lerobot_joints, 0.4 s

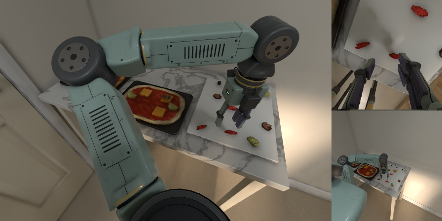R joints -51 112 68 123 60 95 -97, 563 -109 77, 0 0 -100, 32 -95 0, 51. Torso joints 568. Base. Head 13 47. Camera 233 18 437, 66 15 -73, 23 -97 0
{"j1.pos": -50.7, "j2.pos": 111.9, "j3.pos": 67.8, "j4.pos": 123.2, "j5.pos": 59.7, "j6.pos": 95.2, "j7.pos": -97.1, "grip.pos": 42, "t1.pos": 568.2, "forward.pos": 0.0, "left.pos": 0.0, "turn_left.pos": 0.0, "pan.pos": 13.1, "tilt.pos": 47.1}

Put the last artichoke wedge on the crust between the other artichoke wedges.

{"j1.pos": -35.6, "j2.pos": 111.3, "j3.pos": 71.5, "j4.pos": 120.9, "j5.pos": 62.5, "j6.pos": 93.7, "j7.pos": -119.5, "grip.pos": 42, "t1.pos": 567.2, "forward.pos": -0.1, "left.pos": 0.2, "turn_left.pos": 0.0, "pan.pos": 13.0, "tilt.pos": 47.1}
